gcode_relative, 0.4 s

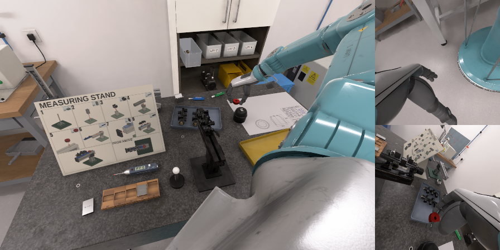R 327 -643 1036, 0 0 -100, 96 27 0, 24, tips 15 25 125, 21 64 125, 4 64 125. L 9 325 582, -47 0 -88, -88 0 47, 96, tips 15 12 123, 21 -106 124, 4 -106 125. Base. Head -48 45. Camera 88 -61 1477, 47 -53 -71, -74 -67 0

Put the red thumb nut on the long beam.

T1 G91 G1 X0.0 Y0.0 Z0.0 A0.0 B0.0 C0.0 S9.5
M100 (base) 68.7 -5.9 13.0
